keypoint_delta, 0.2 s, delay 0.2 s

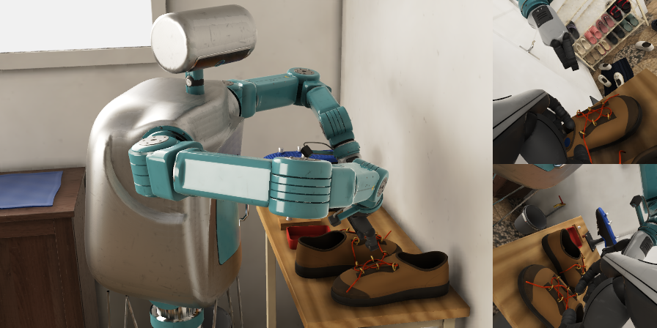R 245 639 1316, 33 94 7, -21 0 98, 17, tips 17 25 106, 17 69 108, 6 44 74. L 253 640 1487, 11 99 9, -40 -4 92, 17, tips 17 -24 106, 17 -70 108, 6 -44 74. Base. Camera 817, -1 32 95, 100 2 0

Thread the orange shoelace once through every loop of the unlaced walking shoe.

R501500500502500494500500503t500500500i500500500m500500499 L500500500502501496498500504t500500500i500500500m500500500
